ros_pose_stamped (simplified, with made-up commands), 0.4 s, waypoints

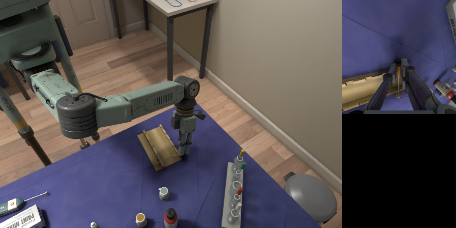R 711 216 29, 25 -31 -92, 88 -32 34, 10. Base. Camera 1027 -198 802, -45 50 -74, 74 68 0
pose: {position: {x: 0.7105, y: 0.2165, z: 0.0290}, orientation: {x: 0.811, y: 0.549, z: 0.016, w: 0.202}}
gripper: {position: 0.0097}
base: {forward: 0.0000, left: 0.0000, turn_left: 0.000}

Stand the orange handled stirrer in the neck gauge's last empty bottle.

pose: {position: {x: 0.7306, y: 0.2246, z: 0.0658}, orientation: {x: 0.855, y: 0.480, z: 0.077, w: 0.179}}
gripper: {position: 0.0000}
base: {forward: -0.0001, left: 0.0000, turn_left: 0.000}
